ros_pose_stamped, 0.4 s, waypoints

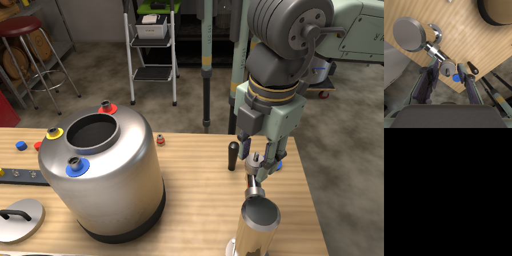R 542 -422 204, 0 0 -100, -98 -18 0, 42. Base. Camera 744 -640 553, -66 31 -69, 46 89 -4
pose: {position: {x: 0.5418, y: -0.4224, z: 0.2037}, orientation: {x: 0.768, y: -0.640, z: 0.001, w: 0.002}}
gripper: {position: 0.0419}
base: {forward: 0.0000, left: 0.0000, turn_left: 0.000}

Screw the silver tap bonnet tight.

pose: {position: {x: 0.5420, y: -0.4224, z: 0.2039}, orientation: {x: 0.957, y: -0.291, z: 0.002, w: 0.001}}
base: {forward: -0.0001, left: 0.0000, turn_left: 0.000}
